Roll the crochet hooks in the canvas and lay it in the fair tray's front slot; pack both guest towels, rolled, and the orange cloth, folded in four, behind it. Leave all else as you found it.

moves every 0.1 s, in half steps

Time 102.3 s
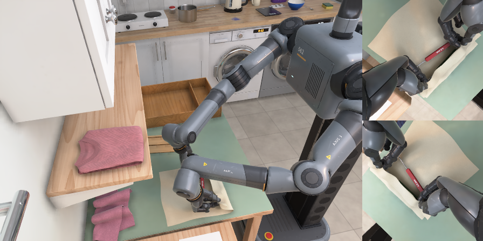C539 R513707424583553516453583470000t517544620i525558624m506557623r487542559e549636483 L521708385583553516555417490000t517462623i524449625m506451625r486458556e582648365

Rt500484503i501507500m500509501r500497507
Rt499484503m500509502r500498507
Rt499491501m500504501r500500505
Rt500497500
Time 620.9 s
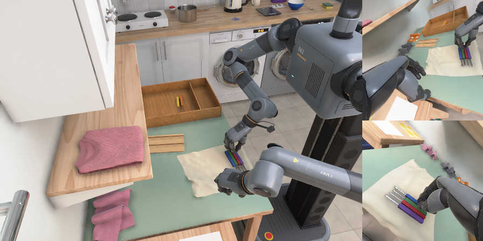C539 R549704444499600501406500467000t516542623i524553625m506553624r487552621e557644541 L534678377511599513578499437040t517481623i526425625m506425625r487460567e633629333

R505504489e495502488
hold
hold
hold
R500502500
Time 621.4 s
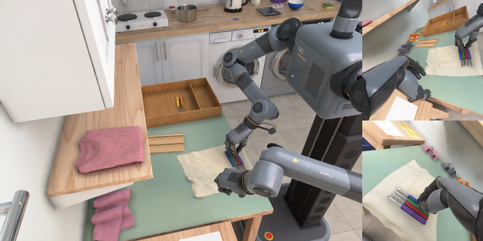C539 R550704443499600501406500467000t516542623i524553625m506553624r487552621e557644539 L534678377511599513578500437040t517481623i526425625m506425625r487460567e633629333

R500506500
R500508500500502498500
R500510500
R502512500
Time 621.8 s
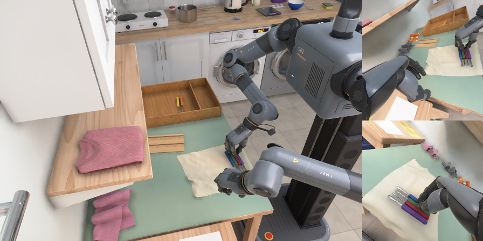C539 R550706443500600501405500468000t516542623i524553625m506553624r487552621e557645539 L534678377511599513578500437040t517481623i526425625m506425625r487460567e633629333

R502512500
R500510500498500500500
R500510500
R500510502
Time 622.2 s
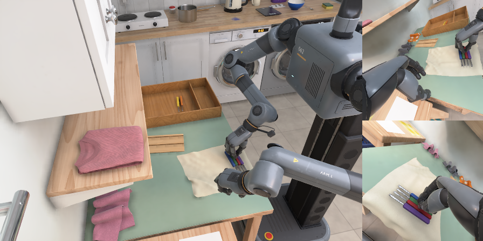C539 R550708443500600500405500468000t516542623i524553625m506553624r487552621e558646539 L534678377511599513578500437040t517481623i526425625m506425625r487460567e633629333

R500510502
R500508500
hold
R500502500
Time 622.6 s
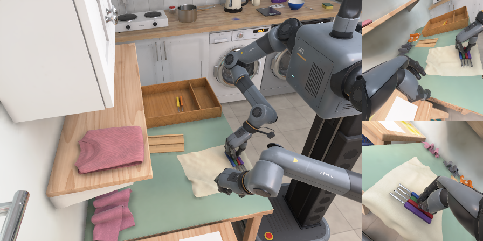C539 R550710443500600500405500468000t516542623i524553625m506553624r487552621e559646539 L534678377511599513578500437040t517481623i526425625m506425625r487460567e633629333

hold
hold
R500490500
R500480500t501501499i500499499m500501500r500501500
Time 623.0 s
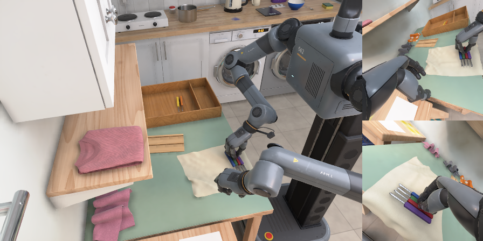C539 R550709443500600500405500468000t516542623i524553625m506553624r487552621e559646539 L534678377511599513578500437040t517481623i526425625m506425625r487460567e633629333

R500470500t500494500i501505500m500505501r499506500e490488503
R498464502t500496500i500503500m500502500r500503500e488484505
R493462513t500492500i501508500m500506500r499507500e493480515
R487464526t500497500i500503500m500502500r500503500e497474528
